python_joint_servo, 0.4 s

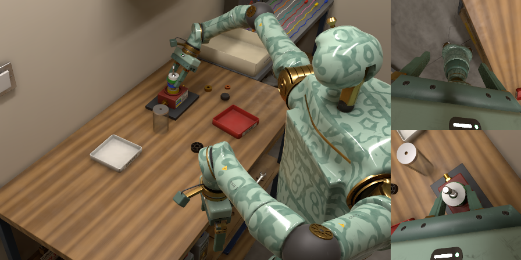R joints 4 105 -52 64 -15 61 -118, 341 -694 106, 53 25 -81, 41 -91 -1, 41. L joints 123 31 -106 115 138 -94 108, 399 101 237, 0 0 -100, 0 -100 0, 110. Torso joints 334. Base. Camera 628 762 1118, -20 -74 -64, -97 22 4
right.servo_j([0.069, 1.832, -0.901, 1.123, -0.258, 1.057, -2.055])
right.gripper.move(0.041)
left.servo_j([2.154, 0.533, -1.855, 2.015, 2.409, -1.643, 1.885])
left.gripper.move(0.110)
torso.move(0.334)
base.move(0.000, 0.000, 0.000)

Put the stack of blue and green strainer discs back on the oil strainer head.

right.servo_j([0.064, 1.809, -0.893, 1.109, -0.267, 1.050, -2.056])
right.gripper.move(0.031)
left.servo_j([2.154, 0.531, -1.855, 2.014, 2.409, -1.644, 1.886])
